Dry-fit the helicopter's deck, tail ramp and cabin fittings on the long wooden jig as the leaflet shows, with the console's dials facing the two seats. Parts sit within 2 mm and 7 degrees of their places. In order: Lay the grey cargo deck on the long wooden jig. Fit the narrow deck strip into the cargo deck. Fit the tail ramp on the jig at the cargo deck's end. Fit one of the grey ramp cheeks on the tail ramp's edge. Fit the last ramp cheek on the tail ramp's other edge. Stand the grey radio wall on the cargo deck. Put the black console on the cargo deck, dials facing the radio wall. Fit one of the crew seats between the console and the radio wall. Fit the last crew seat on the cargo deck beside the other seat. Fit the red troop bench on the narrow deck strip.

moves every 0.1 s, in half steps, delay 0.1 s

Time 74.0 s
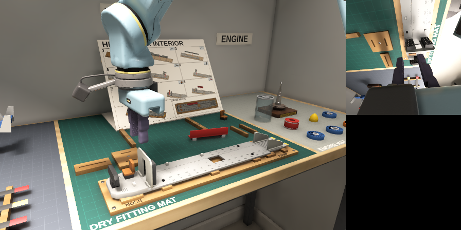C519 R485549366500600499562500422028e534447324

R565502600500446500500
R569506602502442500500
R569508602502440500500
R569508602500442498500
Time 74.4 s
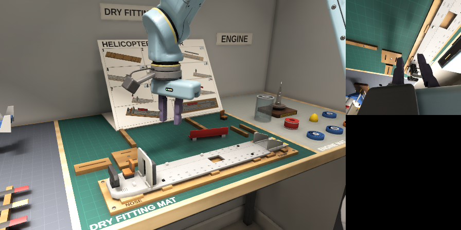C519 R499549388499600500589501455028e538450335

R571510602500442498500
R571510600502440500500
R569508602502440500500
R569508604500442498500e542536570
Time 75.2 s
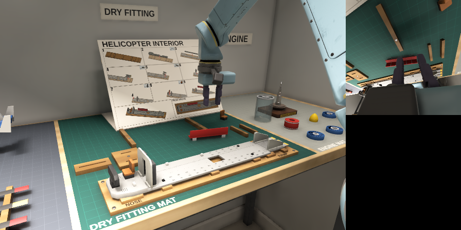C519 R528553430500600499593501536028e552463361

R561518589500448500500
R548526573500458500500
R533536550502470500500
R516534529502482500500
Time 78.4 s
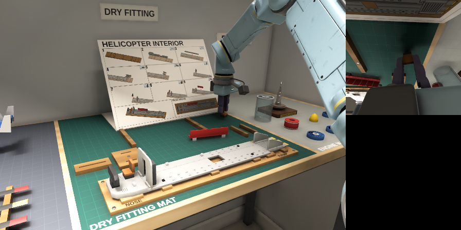C519 R542564451500600500573500569019e561479378

R469462444500530500500
R456468422500540500500
R447476409500546500500
R441480403500550502500
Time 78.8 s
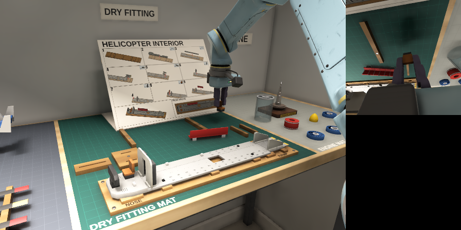C519 R534556437500600500587500549019e555466366

R441482401500552500500
R441484397498552500500
R439484399498552500500
R439486399500554500500
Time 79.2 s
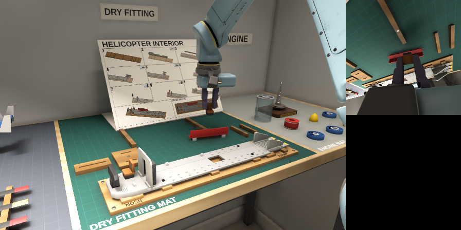C519 R521552415500600500599500512019e547455350

R439486397500554500500
R441484397498554502500
R441484399498552502500
R439484399500552500500
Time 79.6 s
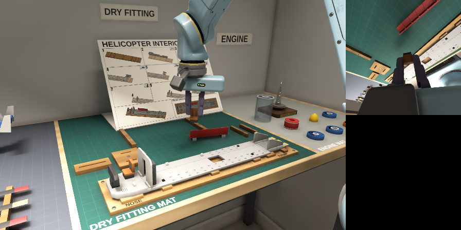C519 R508549392500600500596500471019e542449334

R439484399500552500500
R441486401498552500500
R441488401498554500500
R443492405498552500500
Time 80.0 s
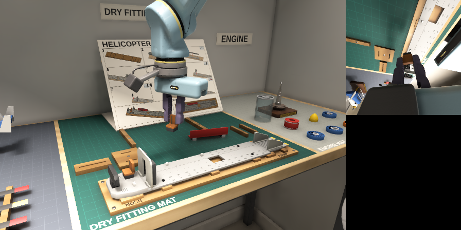C519 R497546372500600500580500440019e540446324

R447504411498546502500
R452516421500540502500
R465534444500530500500
R480546467500518500500
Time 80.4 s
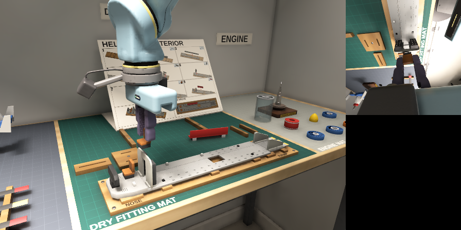C519 R484548351500600500552500415019e536445316

R491546485498508500500e477510521
R498536496
R502526502
R500516500
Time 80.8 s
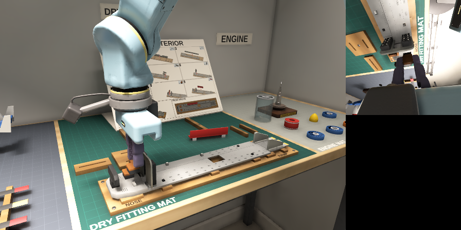C519 R483556348500600499547499412019e532447320

R500508500
hold
hold
hold
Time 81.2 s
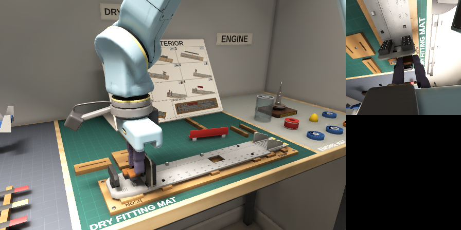C519 R483558348500600499547499412019e531447321

hold
R500508500
R500518500
R500522500
R500518500500502500500
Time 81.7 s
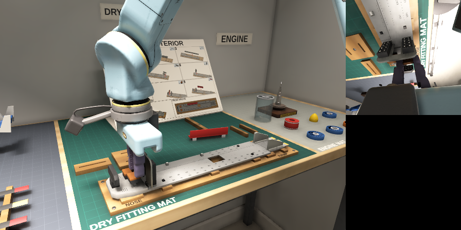C519 R483561348500600499547499412019e529448322

R500510500
R500504500
hold
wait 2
R500500500500500500510
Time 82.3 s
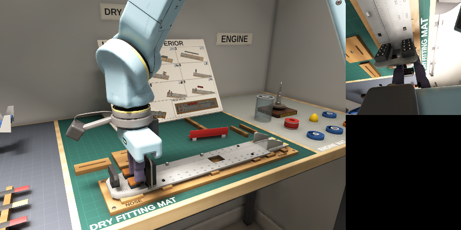C519 R483563348500600499546499411019e528449323

R500500500500500500509
hold
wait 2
R498500502
R498492502
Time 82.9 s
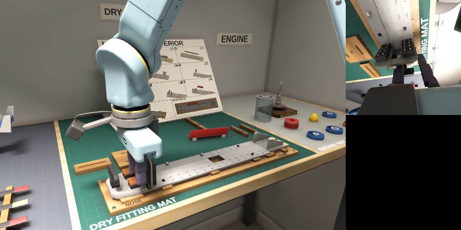C519 R483563348500600499546499411028e528449323

R500478502
R502464500
R500454500
R506454508
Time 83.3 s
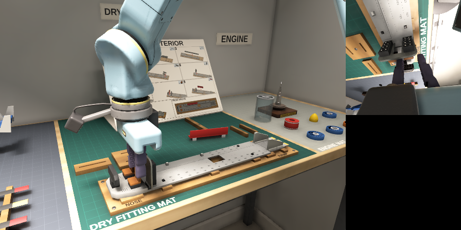C519 R483557349500600499547499411028e532446320

R515462523500502500500
R530474546500504500497
R548486571500506500500
R561496589500510500500
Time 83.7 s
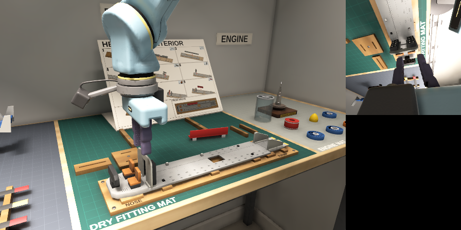C519 R486550354500600499545499411028e536445319

R567506598500510500500
R569512602502510500495
R571514604502510498500
R571512604500510498500
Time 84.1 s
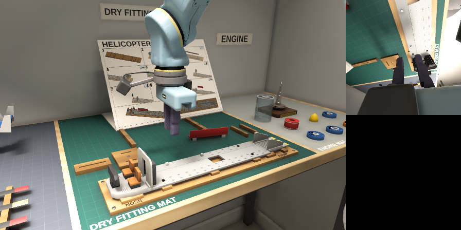C519 R500551375500600499539500408020e539446326

R571514604500512500500
R565518598502510500496
R561524591502508500500
R550530575500508500500e513528561
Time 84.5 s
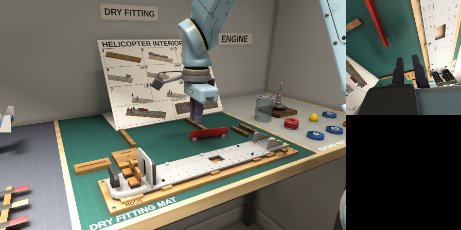C519 R515554397500600499531499405016e540451339

R537536552
R520534531
R507524512502502500500
R502512502
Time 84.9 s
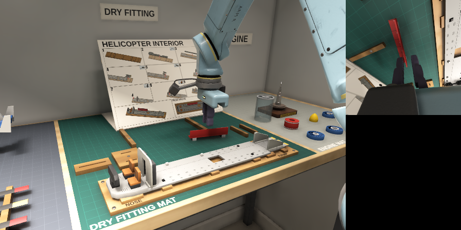C519 R524562410500600499528499404016e542457351

hold
hold
hold
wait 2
R498508500
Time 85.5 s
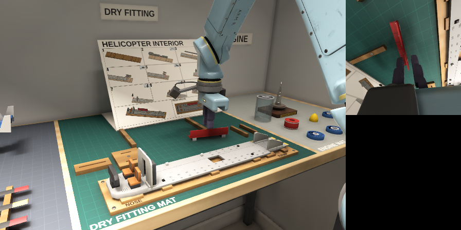C519 R524563410500600500527500404016e542457351

R496518498
R498526498498500500500
R500528498
R500522498
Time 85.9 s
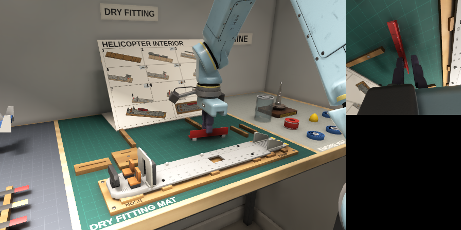C519 R523568410500600499527499404016e541459354

R500510496
R500504498
hold
R500500500
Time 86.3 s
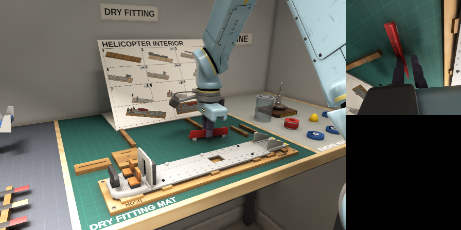C519 R523569409500600499527499404016e540460355

R500498500500500500484
hold
hold
hold
hold
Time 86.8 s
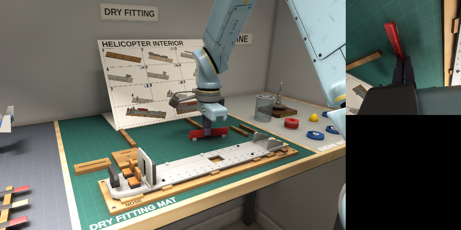C519 R523569409500600499527499404002e540460354

hold
hold
hold
R500484500
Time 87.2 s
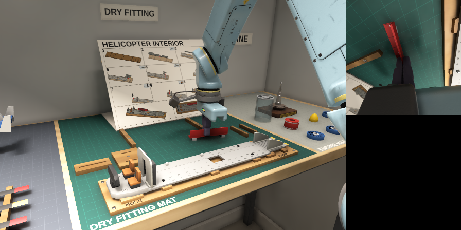C519 R523569409500600499527499404001e540460354

R500466498500496500500
R496458492500478500500
R493464484500456500500
R489470475500434500500
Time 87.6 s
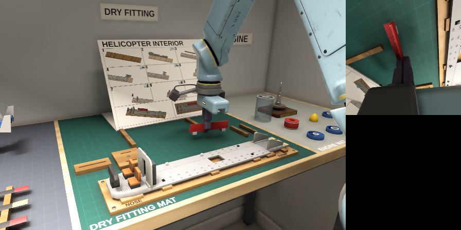C519 R523562408500600499538499408001e543456350

R488478467500416500500
R486484465500406500500
R486488465500402500500
R484492465500402500500
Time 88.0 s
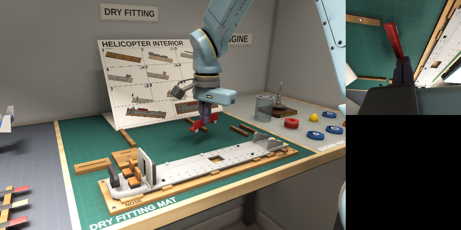C519 R520557401500600499586500450001e547453345

R484494463500404500500
R484494463500402500500
R484494463500402500500e521492489
R484496465500402500500e521492491
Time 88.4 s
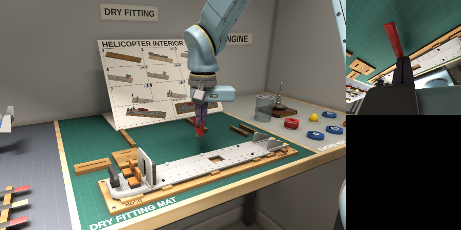C519 R517556393500600499598500522001e551450342

R486494465500402500500e517494489
R484496463500402500500e515494489
R484496463500402500500
R484498463500400500500
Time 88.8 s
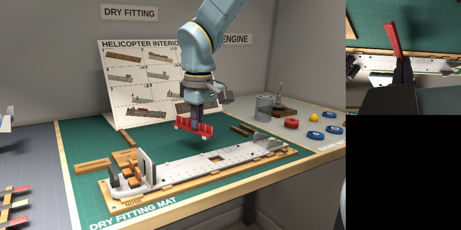C519 R513555385500600499557500582001e554449339

R484500463500402502500
R486504465498404502500
R486510465498408500500
R488520471500426500500
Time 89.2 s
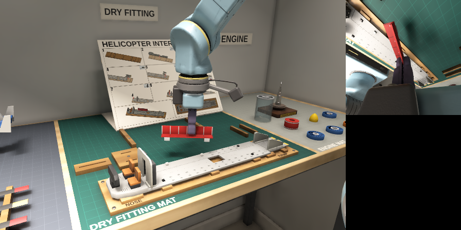C519 R510555377500600499486501599001e556449339

R491526479500446500500
R496524492500472500500
R498516498500490500500
hold
